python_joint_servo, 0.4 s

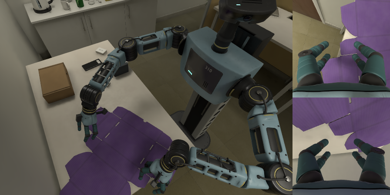R joints 86 19 -92 55 82 -60 -55, 691 -99 887, 41 18 -90, -9 98 16, 59, tips 19 -38 131, 19 38 131, -19 38 131, -19 -38 131. L joints 67 60 -73 113 56 -75 164, 541 239 882, 47 0 -88, 30 -94 16, 59, tips 19 38 131, 19 -38 131, -19 -38 131, -19 38 131. Torso joints 640. Base. Camera 635 316 1618, -34 -49 -80, -85 53 3
right.servo_j([1.508, 0.327, -1.606, 0.964, 1.439, -1.039, -0.953])
right.gripper.move(0.059)
right.move_thumb(0.019, -0.038, 0.131)
right.move_index(0.019, 0.038, 0.131)
right.move_middle(-0.019, 0.038, 0.131)
right.move_ring(-0.019, -0.038, 0.131)
left.servo_j([1.177, 1.040, -1.273, 1.971, 0.979, -1.305, 2.863])
left.gripper.move(0.059)
left.move_thumb(0.019, 0.038, 0.131)
left.move_index(0.019, -0.038, 0.131)
left.move_middle(-0.019, -0.038, 0.131)
left.move_ring(-0.019, 0.038, 0.131)
torso.move(0.640)
base.move(0.000, 0.000, 0.000)

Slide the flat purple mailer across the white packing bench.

right.servo_j([1.496, 0.307, -1.607, 0.911, 1.434, -1.004, -0.978])
right.gripper.move(0.060)
left.servo_j([1.176, 1.040, -1.272, 1.970, 0.980, -1.305, 2.862])
left.gripper.move(0.060)
